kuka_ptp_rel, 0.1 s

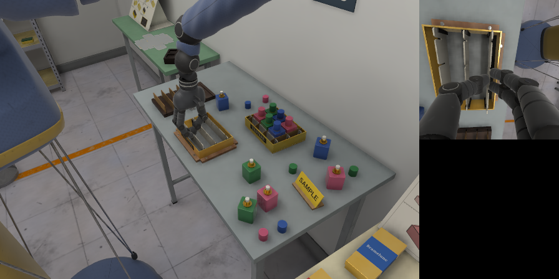R joints 87 24 -124 113 -57 -11 12, 557 -64 65, -8 2 -100, -96 27 8, 0, tips 0 -10 176, 15 9 177, -15 9 178. Torso joints 888. Base. Camera 39 -762 748, 50 58 -65, 71 -70 -8

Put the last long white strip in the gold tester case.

GRIP(0.2)
